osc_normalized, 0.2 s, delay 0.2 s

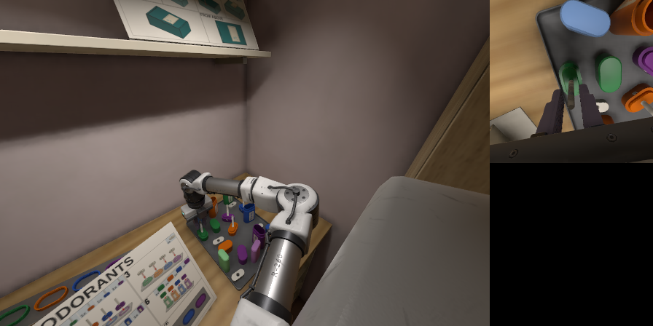R 700 -234 82, 1 0 -100, -1 -100 0, 22. Base. Head -42 31. Camera 237 -61 651, 64 -58 -51, -67 -74 0

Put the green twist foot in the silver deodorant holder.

[0.000, 0.000, 0.000, 0.000, 0.000, 0.000, 0.87, 0.000, 0.000, 0.000, 0.000, 0.000]
